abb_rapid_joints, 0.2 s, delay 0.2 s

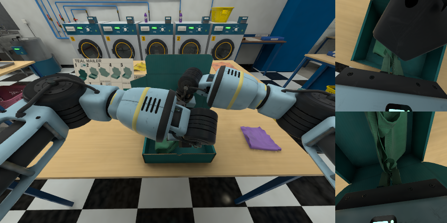R joints 115 21 -88 85 -97 75 -117, 589 -36 137, 22 20 -96, -5 98 20, 7. L joints 121 1 -99 103 -112 98 -74, 460 -36 135, 48 20 -85, 11 -98 -17, 7. Torso joints 419. Base. Head 0 42. Camera 191 0 513, 74 0 -67, 0 -100 0
T_ROB_R: MoveAbsJ [114.7,20.7,-88.3,84.6,-97.0,75.3,-117.2], vmax, fine, tool0;
T_ROB_R: g_MoveTo 7.3;
T_ROB_L: MoveAbsJ [121.3,0.6,-98.5,102.9,-111.9,98.4,-74.5], vmax, fine, tool0;
T_ROB_L: g_MoveTo 6.9;
Set_torso [419.0];
Set_base [0.0,0.0,0.0];
Set_head [-0.1,42.0];

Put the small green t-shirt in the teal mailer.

T_ROB_R: MoveAbsJ [112.3,24.8,-88.7,87.0,-98.1,72.8,-119.0], vmax, fine, tool0;
T_ROB_R: g_MoveTo 5.8;
T_ROB_L: MoveAbsJ [119.3,-4.6,-100.5,97.4,-113.5,97.7,-73.9], vmax, fine, tool0;
T_ROB_L: g_MoveTo 5.8;
Set_base [0.0,0.1,0.0];
